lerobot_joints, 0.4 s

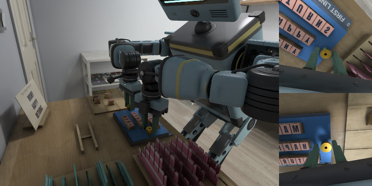R joints 121 25 -90 109 -92 91 78, 452 -63 40, 0 0 -100, 11 -99 1, 33. L joints 125 36 -94 113 90 -87 -81, 463 131 43, 1 1 -100, -36 93 1, 33. Torso joints 332. Base. Camera 752 587 398, -44 -82 -38, -89 46 3
{"right_j1.pos": 120.5, "right_j2.pos": 24.9, "right_j3.pos": -89.5, "right_j4.pos": 109.2, "right_j5.pos": -91.6, "right_j6.pos": 90.6, "right_j7.pos": 77.9, "right_grip.pos": 30, "left_j1.pos": 125.0, "left_j2.pos": 35.5, "left_j3.pos": -94.4, "left_j4.pos": 113.1, "left_j5.pos": 90.4, "left_j6.pos": -87.2, "left_j7.pos": -81.5, "left_grip.pos": 30, "t1.pos": 331.9, "forward.pos": 0.0, "left.pos": 0.0, "turn_left.pos": 0.0}

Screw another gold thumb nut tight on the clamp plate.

{"right_j1.pos": 120.7, "right_j2.pos": 24.9, "right_j3.pos": -89.6, "right_j4.pos": 109.2, "right_j5.pos": -91.5, "right_j6.pos": 90.5, "right_j7.pos": 27.5, "right_grip.pos": 30, "left_j1.pos": 125.0, "left_j2.pos": 35.5, "left_j3.pos": -94.3, "left_j4.pos": 113.0, "left_j5.pos": 90.4, "left_j6.pos": -87.3, "left_j7.pos": -30.8, "left_grip.pos": 30, "t1.pos": 331.6, "forward.pos": -0.1, "left.pos": -0.2, "turn_left.pos": 0.0}
